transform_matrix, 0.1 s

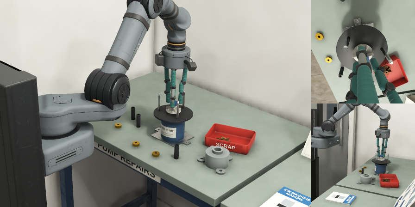R 586 12 147, -1 0 -100, 83 56 -1, 34. Base. Camera -686 -1116 912, 66 63 -42, 70 -72 2
matrix: -0.557 0.831 -0.007 0.586 0.831 0.557 0.001 0.012 0.004 -0.005 -1.000 0.147; gripper: 0.034
base: 0.000 0.000 0.000

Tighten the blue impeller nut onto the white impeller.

matrix: -0.830 0.558 -0.008 0.586 0.558 0.830 0.007 0.012 0.010 0.001 -1.000 0.147; gripper: 0.016
